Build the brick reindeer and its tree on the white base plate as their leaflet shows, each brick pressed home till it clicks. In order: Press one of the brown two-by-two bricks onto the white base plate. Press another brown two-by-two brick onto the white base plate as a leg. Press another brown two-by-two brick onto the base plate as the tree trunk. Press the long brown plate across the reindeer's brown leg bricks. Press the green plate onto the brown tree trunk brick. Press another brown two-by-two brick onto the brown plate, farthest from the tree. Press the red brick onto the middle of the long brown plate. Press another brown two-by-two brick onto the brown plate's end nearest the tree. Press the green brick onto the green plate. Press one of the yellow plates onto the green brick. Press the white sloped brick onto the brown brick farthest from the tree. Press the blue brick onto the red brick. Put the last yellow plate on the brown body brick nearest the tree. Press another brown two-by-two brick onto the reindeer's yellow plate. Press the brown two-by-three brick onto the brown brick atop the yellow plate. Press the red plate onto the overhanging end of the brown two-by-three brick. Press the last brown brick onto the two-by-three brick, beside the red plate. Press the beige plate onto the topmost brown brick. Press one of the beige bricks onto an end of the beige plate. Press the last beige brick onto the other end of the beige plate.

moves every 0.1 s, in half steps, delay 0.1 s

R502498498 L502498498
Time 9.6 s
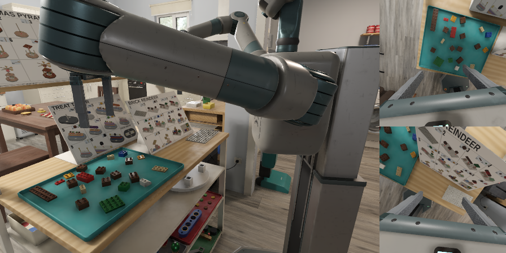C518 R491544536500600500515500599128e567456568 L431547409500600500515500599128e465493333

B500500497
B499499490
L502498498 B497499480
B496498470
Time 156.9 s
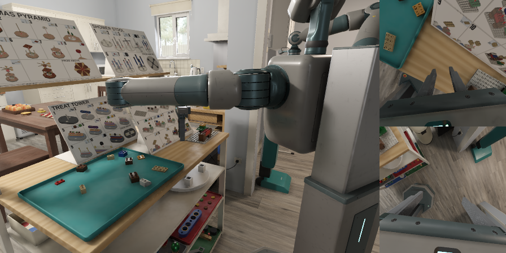C518 R646544565500600500590500543128e715457519 L489600505500600501480499598042e442529437

L446508365498466500500
L446506363498466500500
L448506366498466500500
L448506364498466500500
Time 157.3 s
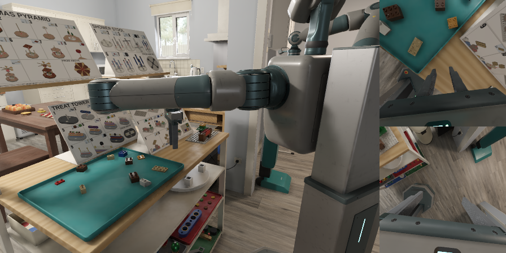C518 R646544565500600500590500543128e715458519 L480602484500600501462499593042e439528412

L448506366498466500500
L446506365498466500500
L446506365498466500500
L448506366500466500500
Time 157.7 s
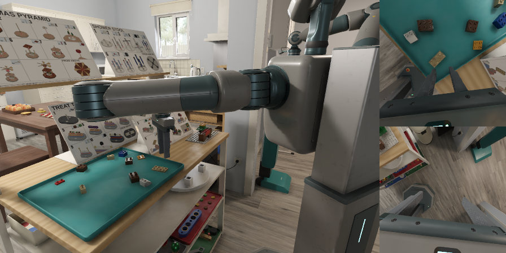C518 R646544565500600500590500543128e715458519 L470603460500600500443500582042e443526379

L449506368500466500500
L452506373500468500500
L456504386498470500500
L463504400498474500500
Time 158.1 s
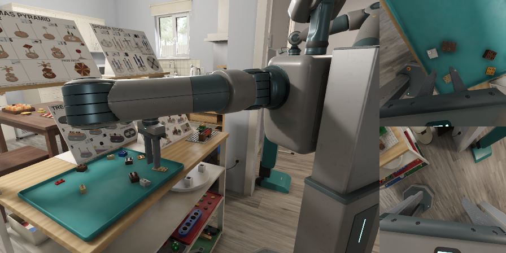C518 R646544565500600500590500543128e715458519 L463604441500600501431500572042e451524360

L472510424498482502500
L482518451500488502500e527500459
L491520474e514502483
L496514489500498500500
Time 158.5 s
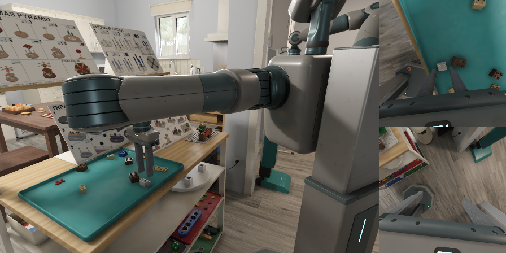C518 R646544565500600500590500543128e715457519 L458606430500600500424500565042e459521347

hold
hold
hold
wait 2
L504500501
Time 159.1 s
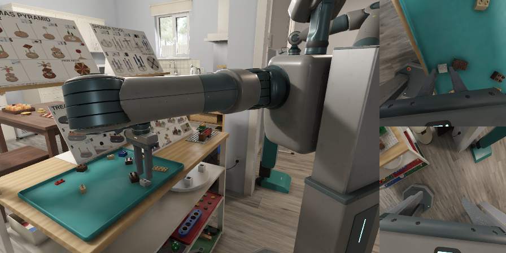C518 R646544565500600500590500543128e715457520 L458608429500600500423500564042e460522346

L503500503
hold
hold
hold
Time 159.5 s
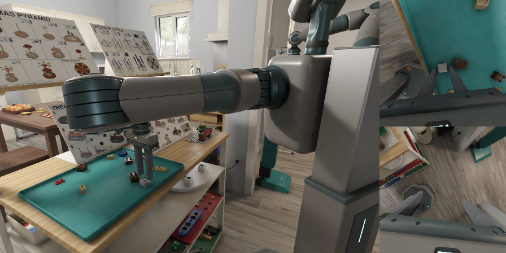C518 R646544565500600500590500543128e715457520 L458608429500600500423500564042e460522347

L502510498500500500497
L501520496
L501532496
L500534498
L500530500
